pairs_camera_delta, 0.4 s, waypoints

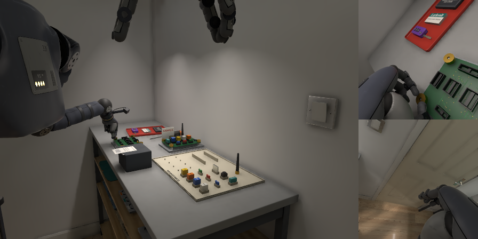R -10 -104 287, 0 98 22, 100 -2 6, 96, tips 15 -12 123, 21 106 124, 4 106 125, -13 107 122, -28 104 102. L -350 103 1315, 0 98 21, 5 21 -98, 6, tips 22 -31 107, 18 -61 109, 7 -44 64, -10 -41 57, -22 -41 52. Base. Camera 414, 0 -98 -21

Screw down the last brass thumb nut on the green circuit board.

R: position x=+1 y=+0 z=+1 rotation rx=-0.1 ry=+0.0 rz=+0.0 | L: position x=+2 y=+1 z=+2 rotation rx=+0.0 ry=+43.3 rz=+9.6 grip=-6 thumb thumb_x=-1 thumb_y=-26 thumb_z=-17 index index_x=+6 index_y=+26 index_z=-19 middle middle_x=+0 middle_y=-1 middle_z=-2 ring ring_x=+0 ring_y=-3 ring_z=-1 little little_x=+0 little_y=-1 little_z=-1 | base forward=+0 left=+0 turn_left=+0.0
